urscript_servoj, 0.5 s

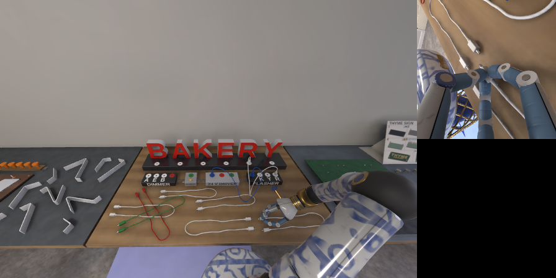R joints 62 44 20 110 19 67 30, 347 -125 26, -6 75 -66, 5 -66 -75, 6, tips 0 -8 143, 12 4 145, -12 4 145. Torso joints 521. Base. Camera 28 149 715, 82 -2 -58, -2 -100 0
servoj([1.0832, 0.7603, 0.3500, 1.9280, 0.3252, 1.1695, 0.5153])
rq_move(244)
set_thumb([0.000, -0.008, 0.143])
set_index([0.012, 0.004, 0.145])
set_middle([-0.012, 0.004, 0.145])
set_torso([0.521])
set_base([0.000, 0.000, 0.0000])

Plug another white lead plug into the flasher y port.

servoj([1.0923, 0.6651, 0.3606, 1.9333, 0.3440, 1.2535, 0.5392])
rq_move(255)
set_thumb([0.000, -0.007, 0.143])
set_index([0.003, 0.002, 0.141])
set_middle([-0.003, 0.002, 0.142])
